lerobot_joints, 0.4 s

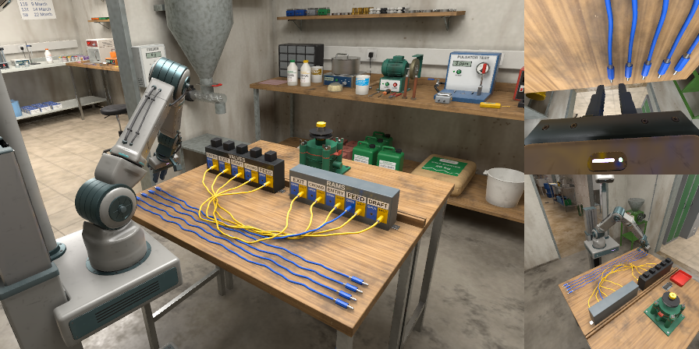R joints -13 43 37 110 5 18 -64, 402 427 61, -8 49 -87, -99 -14 1, 22. Torso joints 492. Base. Camera -186 -860 664, 61 68 -41, 73 -68 -4
{"j1.pos": -12.8, "j2.pos": 42.5, "j3.pos": 37.3, "j4.pos": 110.3, "j5.pos": 4.8, "j6.pos": 18.0, "j7.pos": -63.7, "grip.pos": 20, "t1.pos": 492.1, "forward.pos": 0.0, "left.pos": 0.0, "turn_left.pos": 0.0}

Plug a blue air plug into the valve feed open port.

{"j1.pos": -13.7, "j2.pos": 43.0, "j3.pos": 37.0, "j4.pos": 110.0, "j5.pos": 4.7, "j6.pos": 17.4, "j7.pos": -63.4, "grip.pos": 20, "t1.pos": 492.1, "forward.pos": -0.1, "left.pos": 0.0, "turn_left.pos": 0.0}
